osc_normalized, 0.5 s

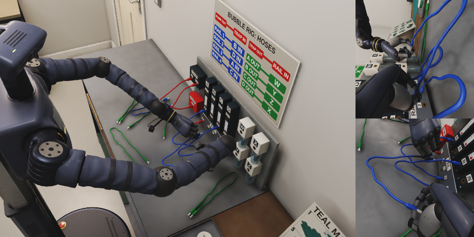R 624 -202 67, -23 -19 -95, 33 91 -26, 0, tips 18 36 106, 19 56 108, 6 45 63, -10 43 56, -22 41 51. L 658 -23 79, 73 -12 -67, 0 98 -18, 0, tips 16 -36 123, 17 -56 125, 7 -45 62, -10 -43 56, -22 -41 51. Base. Camera 170 -858 1157, 30 64 -71, 90 -43 0

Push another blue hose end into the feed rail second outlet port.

[0.000, 0.000, 0.000, 0.000, 0.000, 0.000, 1.00, 0.000, 0.000, 0.000, 0.000, 0.000, 0.000, 0.000, 0.000, 0.000, 0.000, 0.000, 0.000, 0.000, 0.000, 0.000, 0.225, 0.003, -0.205, 0.000, 0.000, 0.000, 1.00, -0.005, -0.007, 0.000, 0.000, 0.000, 0.000, 0.000, 0.000, 0.000, 0.000, 0.000, 0.000, 0.000, 0.000, 0.000, 0.000, 0.000, 0.000]
